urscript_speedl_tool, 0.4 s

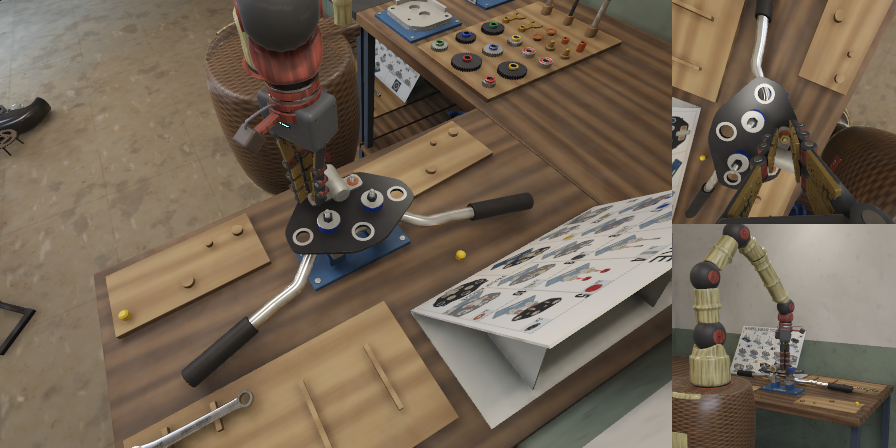R -68 431 371, -1 100 1, -79 -1 61, 18. Camera 1422, -6 82 57, 100 7 0

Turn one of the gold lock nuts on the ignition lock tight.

speedl(in_tool([-0.002, -0.008, -0.001, 0.00, 0.00, -0.91]), a=5)
rq_move(220)
